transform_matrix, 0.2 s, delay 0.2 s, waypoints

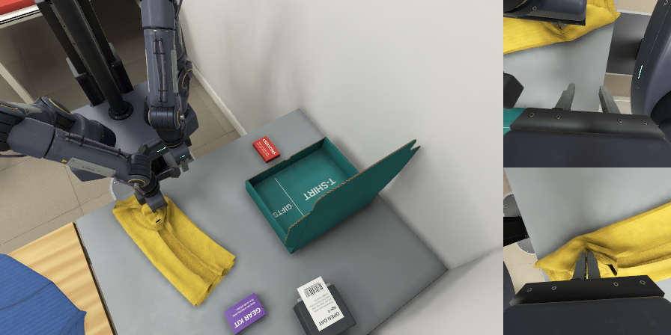R 377 -31 43, 0 3 -100, 100 0 0, 3. L 311 89 112, 0 0 -100, -100 0 0, 46. Base. Camera 887 -8 985, -43 27 -86, 53 85 0
right matrix: 0.001 1.000 0.004 0.377 1.000 -0.001 0.026 -0.031 0.026 0.004 -1.000 0.043; gripper: 0.003
left matrix: 0.001 -1.000 0.002 0.311 -1.000 -0.001 -0.001 0.089 0.001 -0.002 -1.000 0.112; gripper: 0.046
base: 0.000 0.000 0.000

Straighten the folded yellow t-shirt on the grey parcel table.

right matrix: 0.001 1.000 0.001 0.376 1.000 -0.001 -0.001 -0.028 -0.001 0.001 -1.000 0.037; gripper: 0.000
left matrix: 0.009 -1.000 0.003 0.311 -1.000 -0.009 -0.002 0.089 0.002 -0.003 -1.000 0.112
